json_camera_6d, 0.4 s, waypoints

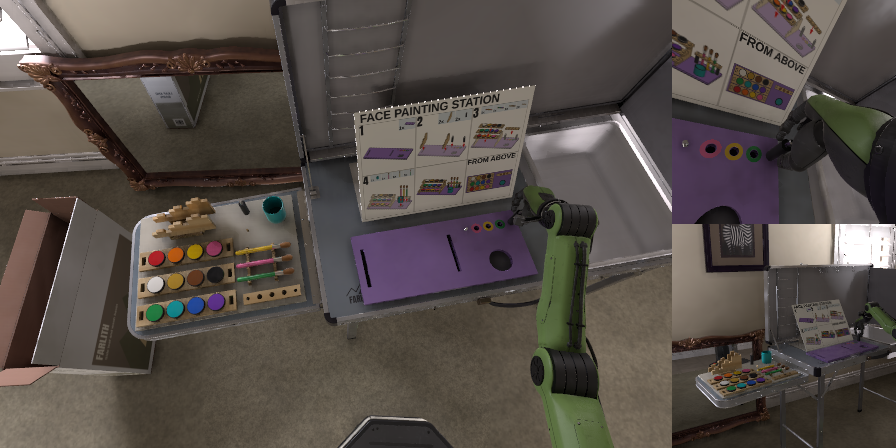R 460 -23 919, 2 40 91, 20 -90 39, 9, tips 7 30 125, 23 65 125, 6 45 70, -10 42 62. Base. Camera 1691, -2 -41 -91
{"arm": {"position": [0.460, -0.023, 0.919], "rotation": [-0.979, -0.179, 0.098, 0.203, -0.897, 0.392], "gripper": 0.009, "thumb": [0.007, 0.030, 0.125], "index": [0.023, 0.065, 0.125], "middle": [0.006, 0.045, 0.070], "ring": [-0.010, 0.042, 0.062]}, "base": [0.000, 0.000, 0.000]}

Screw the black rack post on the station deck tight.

{"arm": {"position": [0.460, -0.023, 0.919], "rotation": [-0.979, -0.179, 0.099, 0.204, -0.897, 0.391], "gripper": 0.000, "thumb": [0.012, 0.049, 0.123], "index": [0.022, 0.046, 0.121], "middle": [0.006, 0.045, 0.069], "ring": [-0.010, 0.042, 0.062]}, "base": [0.000, 0.000, 0.000]}
